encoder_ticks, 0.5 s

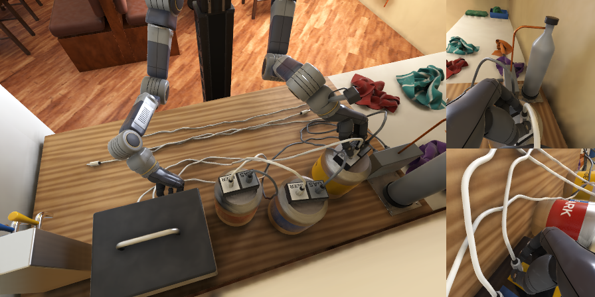R joints 34 42 -16 62 49 -77 -133, 644 -345 51, 72 -18 -67, -1 96 -28, 3, tips 15 34 124, 16 59 125, 7 45 63, -10 43 55, -22 42 51. L joints -22 59 6 60 -54 -93 114, 692 171 228, 68 5 -73, 12 -99 4, 3, tips 16 -34 124, 16 -59 126, 7 -45 62, -10 -43 55, -22 -42 51. Torso joints 566. Base. Camera 885 -253 736, -50 15 -85, 28 96 0
2435,2526,1866,2749,2603,1177,539,3,15,34,124,16,59,125,7,45,63,-10,43,55,-22,42,51,1797,2715,2116,2735,1434,993,3349,3,16,-34,124,16,-59,126,7,-45,62,-10,-43,55,-22,-42,51,566,0,0,2048

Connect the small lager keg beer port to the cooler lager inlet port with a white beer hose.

2426,2554,1867,2709,2616,1174,522,0,18,63,112,22,30,110,7,45,63,-10,43,56,-22,42,51,1802,2729,2113,2699,1430,1005,3360,0,19,-63,111,21,-30,112,7,-45,63,-10,-43,56,-21,-41,51,566,0,0,2048
